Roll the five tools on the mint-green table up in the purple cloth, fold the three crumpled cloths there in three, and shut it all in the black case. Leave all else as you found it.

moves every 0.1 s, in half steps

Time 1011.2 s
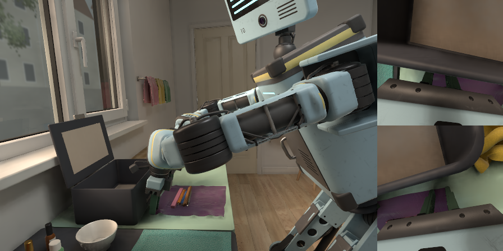C507 R473594476478598503517501599019e527521536 L465595429478597503512500599021e506523358

R498506494500500500495 L500508506
R500506494500500500496 L500508506498500500494
R498506494 L500508506
R498508494498500500494 L502508504500500498495
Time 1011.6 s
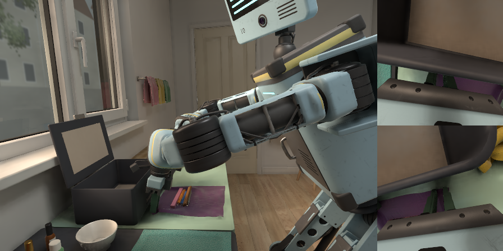C507 R472594475478597503517501599011e527522535 L465595430478597502512500599011e506523359

R498506494 L502508504
R500506494500500498496 L500508504500500500496
R500508494 L500508506
R500508494500500500495 L500508506500500500495
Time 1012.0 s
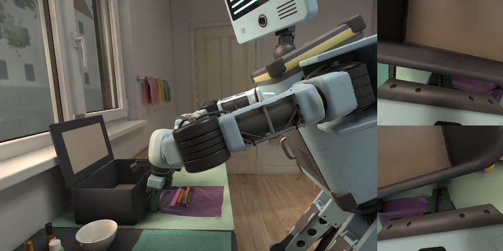C507 R472594474478597503517501599004e526522534 L465595431477597503512500599002e506523360

R500506494500500500495 L502508506
R498506494 L502508506
R498508496
hold
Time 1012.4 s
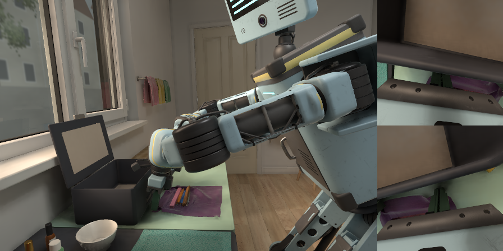C507 R472594473478597503517501599002e526522533 L465595432477597503512500599002e506523361

hold
R500506500
hold
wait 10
R502504500500496504500 L502504500500498502500
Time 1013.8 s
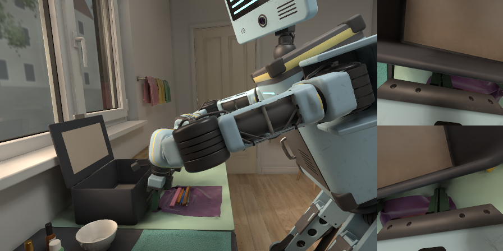C507 R472594473478597503517501599002e526522534 L465595432477597503512500599002e506523361

R504500500502492508500 L506500502500498506500
R506494500503492514500 L508494502503500514500
R504488500503494522500 L508488500503500522500
R506482500505498526500 L506482498503500526500
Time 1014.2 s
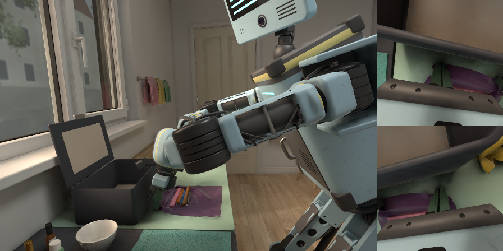C507 R473593473467595503512501599002e527521536 L467593432468595504511500599002e506523358

R508482500505500528500 L506480498503500528500
R508482500503500530500 L508482498503500528500
R512482498503500530500 L512484500503500528500
R516482497503500528500 L516484499503500530500
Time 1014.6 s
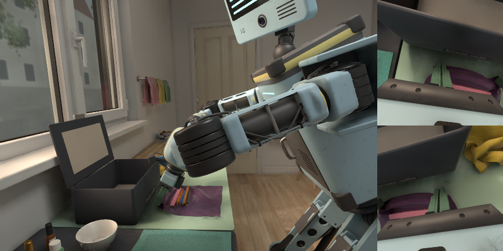C507 R474589473450587506511500599002e529522539 L468590432451587506512500599002e507524354

R518482497503500528500 L518484497503500530500
R518486497503500530500 L518488497503500530500
R518492497503500530500 L518492497503500528500
R518496497503500528500 L518494497503500528500
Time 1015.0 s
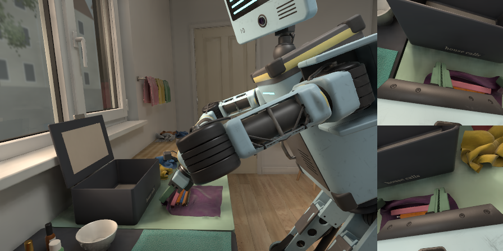C507 R479586472431572508512500599002e530525541 L472586432431572508512500599002e509526352

R518496497503500528500 L518496497501498528500
R520498497503500530500 L518498497503498530500
R518498497503500530500 L518500499503500530500
R518500499503500530500e502522488 L518502499503500530500e504522512
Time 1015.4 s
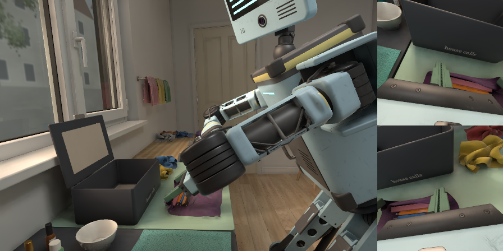C507 R482585472419558509512500599002e532530540 L476585431419558509511500599002e511532353

R518502499503500530500 L516504499503500530500
R516506499503500528500 L516506497503500530500
R514508497503500528500 L514506497503500528500
R514508497503500526500 L512506498501500526500
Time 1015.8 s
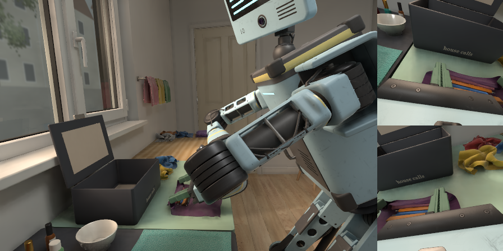C507 R485585472408539510511500599002e533536536 L479586431408539511511500599002e512537355

R512504498503500524500 L510504500501500522500
R508502498503500518500 L508504500503500516500
R504502500500500510500e510518498 L504502500502500512500
R502502502500500504500
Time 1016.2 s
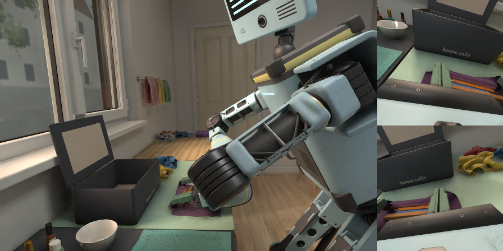C507 R488586471403524511511500599002e534540534 L481587431404525511512500599002e514541357

R500502502 L500502500
hold
hold
R502502500500500498500 L502502498500500498500
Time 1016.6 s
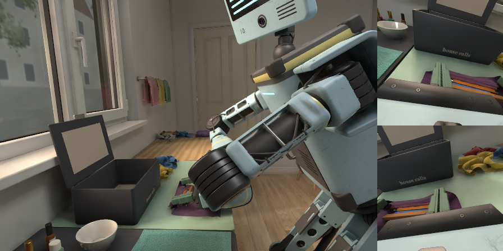C507 R488587471403523511511500599002e535541534 L481587431403523511511500599002e514541358

R502502500500500496500 L504502498498500496500
R504504500500500492500 L508504498498500494500
R506504500500500490500 L510506498500500492500
R506506498500500490500 L512506498500500490500
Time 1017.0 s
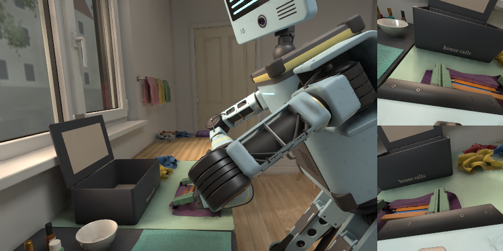C507 R489587471404527511511500599002e535540535 L483588430404527511512500599002e514541357

R506506498500500490500 L510506500498500490500
L508504500498500492500
R502502500500500496500
R502502500
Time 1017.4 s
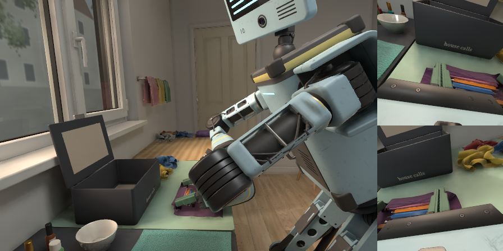C507 R489588471406532511511500599002e535540535 L485589430406533511512501599002e514541356

hold
hold
hold
R500502502500500500505 L500502498500500500510
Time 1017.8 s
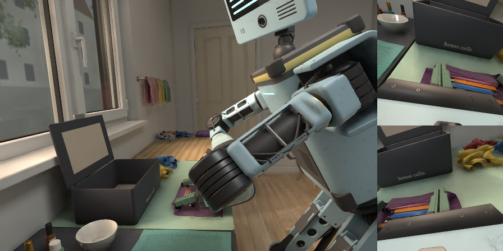C507 R490588471406532511511500599002e535540535 L485589430406532511512501599002e514541356

R500502506498500500511 L500502494500500500511
R502502508 L502500492
R502500508500502498520 L502500492502500500510
R502500508 L502500490
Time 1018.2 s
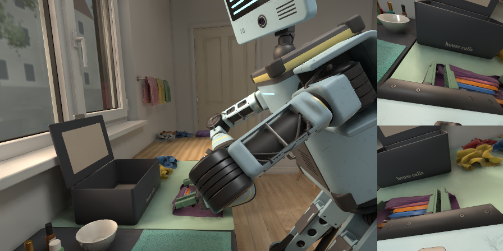C507 R490588472406533511512500599013e535540537 L485589429406532511512500599023e514541355

R504498508500500498512 L504500492500500498500
R508498506498500494500 L508498494500500494500
R512494504498500490500 L512494496500500488505
R516490501500500488500 L516490493499500486500
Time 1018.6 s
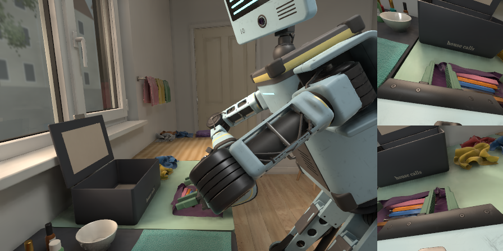C507 R492588474408537511512501599025e536539539 L486588427408537511512500599028e514540353

R520484501499500486504 L520486493497500486500
R522482501500500488500 L522482495498500488500
R522482499498500490500 L520482497500500490503e494488498
R518488499498500492500 L516486497500500492500
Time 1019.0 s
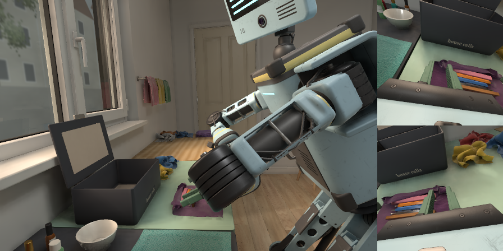C507 R496584473411545510512501599029e536537541 L491585426411545511512499599031e514537351

R510492500500500494500 L512490498
R504494500
hold
hold
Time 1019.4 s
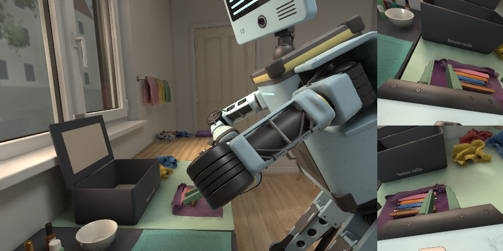C507 R498583473413547510512500599029e536537541 L492584426412547511512499599031e513537350

R502498498496504496500 L502498500502496494500
R504494496490508492500 L504494498508490490500
R506490494484512491500 L506492498511486486500
R508490492481516487497 L508490498515484481500
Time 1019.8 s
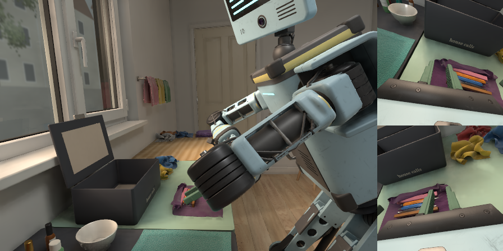C507 R498582473415551511516505599029e536537541 L493583425414551508507495600031e514537350

R510490490479518483500 L510488496517482477500
R510490490477520483500 L510488496519480477500
R510490490475520483500e502506494 L512490498519478477500
R510492488475520483496 L512492498519478475500
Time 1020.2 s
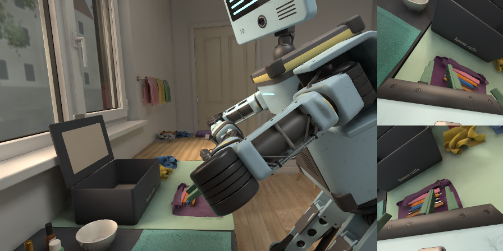C507 R501580470424564513533520592026e537539540 L495580424424565504489481598031e515538348

R507492486475520483500 L512492498519480475500
R507496486475520483500 L514496497519480477500
R507496486477520483500 L514496497519480477500
R509498484477520483496 L514498497519480477500
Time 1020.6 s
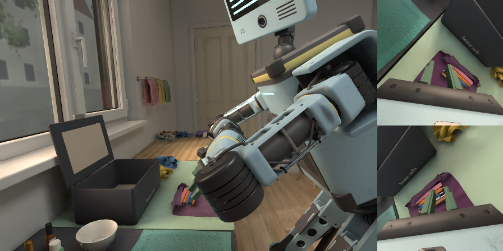C507 R502578467435575511549530582022e538542539 L498579424436577504470471591031e517540346

R507500484477520483500 L514500497519478477500
R507502484477522485500 L514500499517478477500
R507504484479524485500 L514502499513476479500
R507504482483528485496 L514502497509474482500
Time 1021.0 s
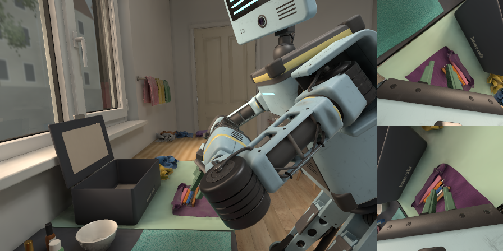C507 R504578464445583507563536569018e539546536 L501579423448585505453467582031e519542345

R505504482487530484500 L514504495507472482500
R505506480487530484500e489506468 L514504493507472482500
R507508480487530484500e485494475 L516506495507472482500e498500506
R505508478487532486497e483492477 L516506497507472484500e490488504
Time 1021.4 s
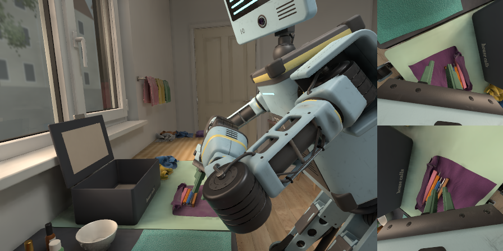C507 R505580460458591509582533546014e537548529 L504580422461592500430471566031e520545347

R505512478487532486500e485492479 L516506497507472484500e488484500
R505512478487530484500e487492482 L518508497507472482500e492486498
R505512478485530485500e489492484 L516508497507472482500e492484496
R505514478485530485500e490492488 L518508497507472482500e494486494
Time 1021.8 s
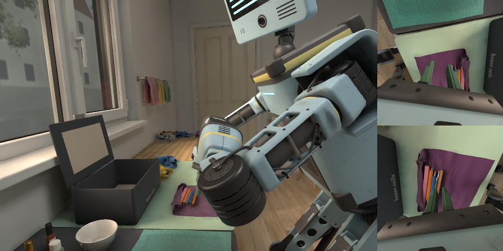C507 R506582455469595509593528526011e534546525 L507581422472596499417476550031e518541346

R505514480485530485500e490492490 L518508497507470482500e494486492
R505514482487530484497e492492492 L518508497507472484500e496486492
R503516484487528486500e494492496 L518510497507474484500e502498492
R503516486487526486500e494492500 L518510499505476484500e508508494
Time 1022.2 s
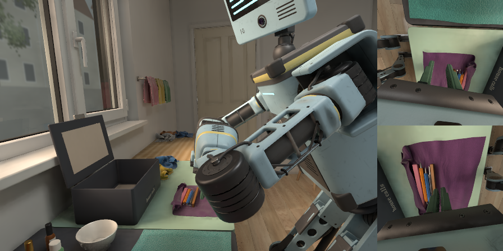C507 R508586451483598504598517499006e532545523 L512584421486599500405487528031e517539345

R504520490492520488500e500500498 L518514499503482484500
R502526494498512492500 L518516499501488486500
R502528494498506492500 L518518497500492488500
R500526496498506494500 L516516497500494490500
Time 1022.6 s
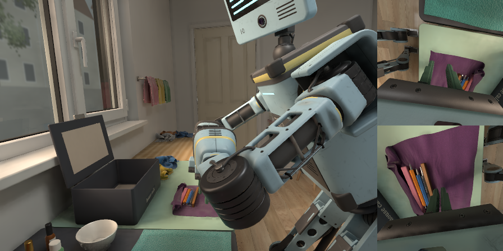C507 R508590449490599502599511488006e533546522 L515586421496600500402496518031e519542344

R498520496498504496500 L512512500500496492500
R500514498500502498500 L506508500500496496500
hold
R500502500 L502502500
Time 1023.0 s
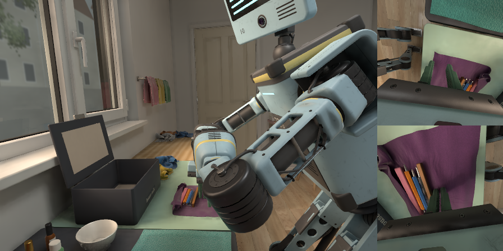C507 R508594448493600501599508485006e533547522 L517589421500600500401500514031e520543344

hold
hold
hold
R500502500
R500504500
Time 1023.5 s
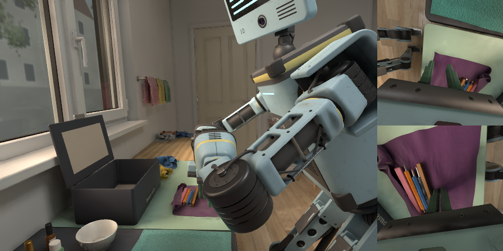C507 R508594448492600501599508485006e533547522 L517589421500600500401500515031e520543344

hold
R500502500
R500504500
R500504500500500498505
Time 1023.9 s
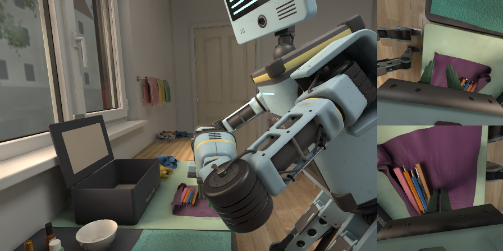C507 R508595448493600501599508485006e534547522 L517589421500600500401500515031e520543344

R498504500
R496504500500500500504
R494504502
R494502502500500500505
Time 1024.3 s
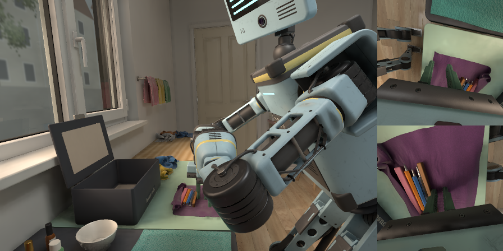C507 R507594448493600501599507485020e534547521 L517589421500600500401500515031e520543344

R494502502
R494504500500500500504
R494502500
R494502500500500502505
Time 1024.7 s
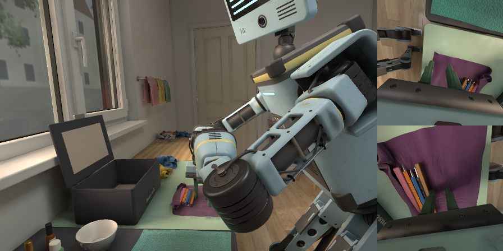C507 R506594448493600501599507485029e533547521 L517589421500600500401500515031e520543344

R492502500
R494504502500500500504
R494504502
R494502502500502500505
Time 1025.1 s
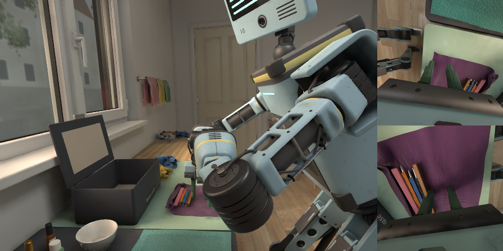C507 R505594449494600501599506485038e533547521 L517589421500600500401500515031e520543344

R492502500
R494502500500500502504
R494502502
R494504502
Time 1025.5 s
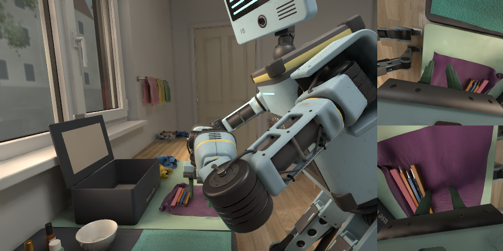C507 R504594449493600500599507485042e533546521 L517589421500600500401500515031e520543344

hold
R496502500
hold
hold
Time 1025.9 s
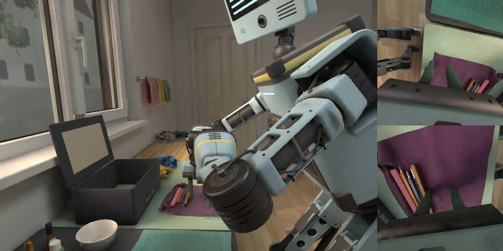C507 R503594449493600500599507485042e533546521 L517589421500600500401500515031e520543344

hold
hold
R500486502500500498500 L492494500502494500500
R502468502500500494497 L484486501504488500500
R504458502498504492500 L472482501508482500500
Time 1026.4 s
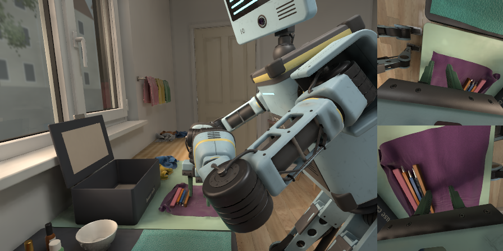C507 R504591449495600500599505485039e532545521 L516588421500600501401500510031e520543344

R504460504496508492500 L466484503510478500500
R498474508492516498500 L460490503512476502500
R494486512488522504500 L458494506512476504500
R493492516486526509500 L456496506514474505500
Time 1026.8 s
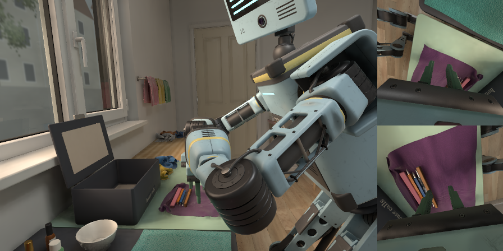C507 R504585450496600495597502474039e533545524 L508585422498600510400499493031e521542341

R489494518486528509500 L454496506514474505500
R487494522486528509500 L454496504514474505500
R483494527486526509497 L454496506514476505503
R479496533486526509500 L454498506512476506500
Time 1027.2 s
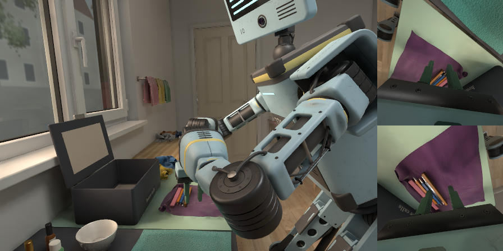C507 R501584455488598486589505455039e538547532 L498584423492598519403497474034e523543339

R475496537484526509500 L452498506512474506500
R473496541484526509500 L450498506514474505500
R472498545486526509500 L450496506514476505500
R468498549486528509500 L450498506514476505500
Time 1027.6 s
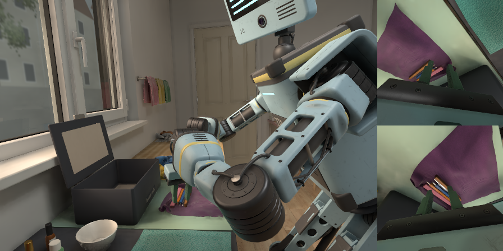C507 R495583464478595479578504438036e544548541 L487584424484595527410497456034e524544338

R466498551486528509500 L450498506514474505500
R466498551488524506497 L456498508512478504500
R470498547490520506497 L460498505510480504500
R475500535492514504500 L470500505508486504500
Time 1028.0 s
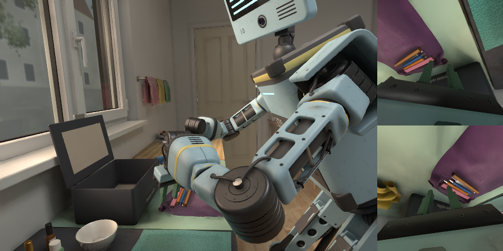C507 R489582474470592475567502426033e551549549 L479583425477592531418499443034e524545339

R485500523494510502500 L480500503504490502500
R492500512 L490500500
hold
R500500498500500502500
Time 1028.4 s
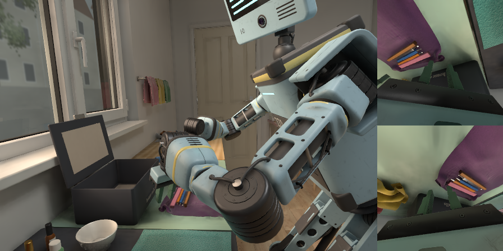C507 R486582478467591474562500421033e553548550 L475583426474591532422500438034e524546340

R500500498
hold
L500500500500500500497
R496500494500506500500 L498500504500494500497
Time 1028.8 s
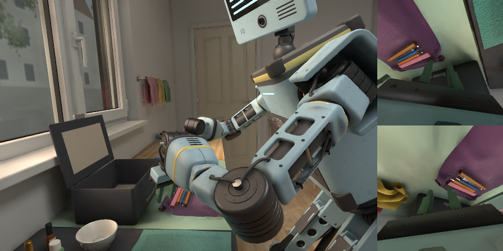C507 R486582478466591474562501421033e553549550 L475583426474591532421500438031e524546340

R492500488500514500494 L496500508502486500495
R487502482500522500500e483504479 L494502512502478502500
R483504481500528500489 L493504514500472502495
R481506479500532500500 L493506516500468500500e491508528
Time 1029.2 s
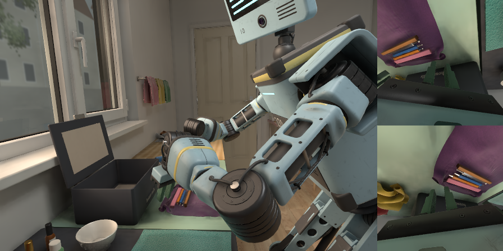C507 R484583475463591478552501415021e550550546 L474583427470591530430500429022e524548343

R481506479500534500494 L493506516500466500494
R483508481500534500500 L493506514500466500500
R485510483500534500495 L494510512500466500495
R487512486500534500500 L492512510500466500500
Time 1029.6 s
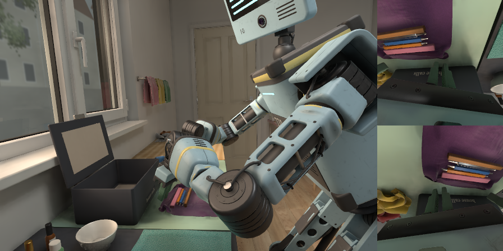C507 R480584470459591489526500403010e546553537 L472585431463591520452500412010e523551350

R490514488500532500500 L492512510500468502500
R492516490500530500500 L494514510500470502500
R494516490500526500500 L496516508500474500500
R494518492500522500500 L498520506500478500500
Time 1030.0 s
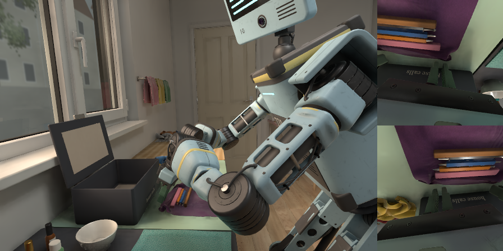C507 R478588468458591498504500400010e545557530 L471588433459590512473500404010e523554357

R494522492500518500503 L496522506500482500503
R496524494500516500500 L498524506500484500500
R498522496500514500496 L498522504500486500496
R500518498500510500500 L498518502500490500500
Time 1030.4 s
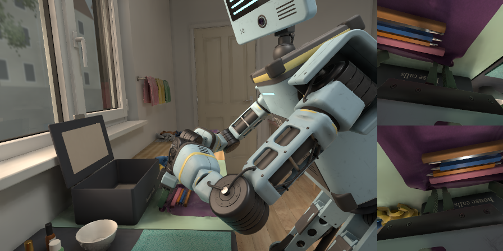C507 R477592467458591503492500400013e545559525 L471593434458590507484500401013e524556361

R500512500500506500500 L498510500500494500495
R498506500500502500497 L500506500
hold
R500504500500500500508
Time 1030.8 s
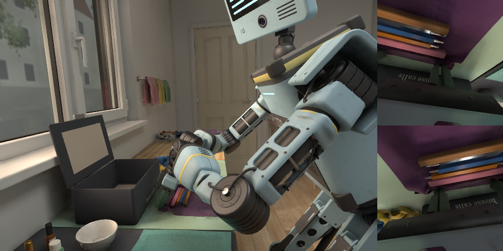C507 R477594467458591505488500401001e545559525 L471594434458590505488500401007e525557361

hold
hold
R500504500500500500497
hold
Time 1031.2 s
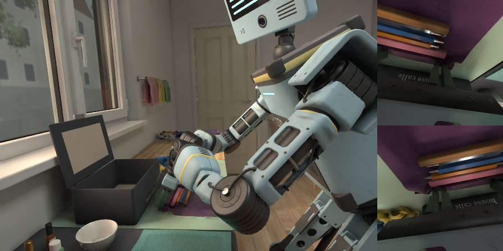C507 R476594467458591505488500401002e545559524 L471594434458590505488500401007e525557361

R500504500500498500507
hold
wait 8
R500502502 L498504500
R498504502
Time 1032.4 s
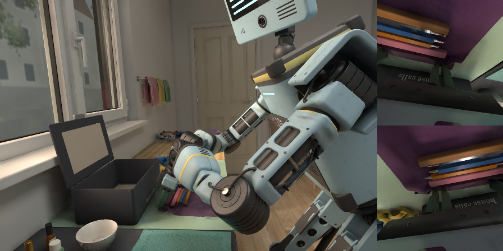C507 R477594467458591505489500401008e546560525 L470594434458590505488500401007e525557361

R496504502500500498497 L496504500
R492502504 L492502498
R486502507 L488502496
R484500507500500500508 L484500497
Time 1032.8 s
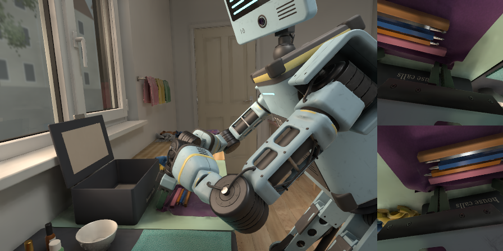C507 R475594468458591505488500401002e545559525 L469594434458590505488500401007e524557362

R482500509 L484500497
R482498509 L484500497
R484498507500500500497 L484498497
R484498507 L486498497
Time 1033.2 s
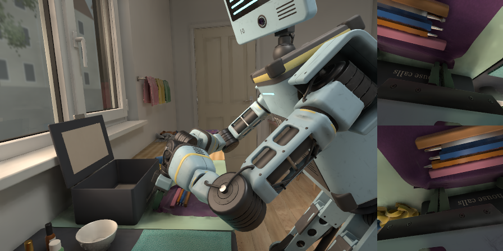C507 R472593469459591505488500401001e544558525 L466594433458591505488500401007e523556362

R486500507500500500508 L488498496
R488502504 L490500498
R492502502 L492502498
hold
